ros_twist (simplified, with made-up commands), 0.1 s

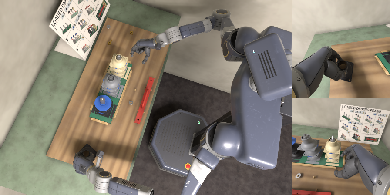R 498 -161 161, 12 48 -87, 97 -23 0, 35, tips 15 12 125, 15 81 126, 6 44 74, -10 41 64, -21 39 59. L 578 380 93, 10 -49 -87, -98 -20 0, 19, tips 15 -22 124, 15 -69 125, 6 -43 71, -10 -40 63, -21 -39 57. Base. Camera 378 457 1343, 1 -34 -94, -95 -30 10

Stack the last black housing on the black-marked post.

right_twist: {linear: {x: -0.160, y: 0.069, z: -0.134}, angular: {x: 0.01, y: 0.07, z: 0.41}}
right_gripper: {position: 0.035}
right_thumb: {thumb_x: 0.000, thumb_y: 0.000, thumb_z: 0.000}
right_index: {index_x: 0.000, index_y: 0.000, index_z: 0.000}
right_middle: {middle_x: 0.000, middle_y: 0.000, middle_z: 0.000}
right_ring: {ring_x: 0.000, ring_y: 0.000, ring_z: 0.000}
right_little: {little_x: 0.000, little_y: 0.000, little_z: 0.000}
left_twist: {linear: {x: 0.004, y: -0.095, z: 0.206}, angular: {x: -0.01, y: 0.00, z: 0.28}}
left_gripper: {position: 0.004}
left_thumb: {thumb_x: 0.000, thumb_y: 0.000, thumb_z: 0.000}
left_index: {index_x: 0.000, index_y: 0.000, index_z: 0.000}
left_middle: {middle_x: 0.000, middle_y: 0.000, middle_z: 0.000}
left_ring: {ring_x: 0.000, ring_y: 0.000, ring_z: 0.000}
left_little: {little_x: 0.000, little_y: 0.000, little_z: 0.000}
cmd_vel: {linear: {x: 0.000, y: 0.000}, angular: {z: 0.00}}
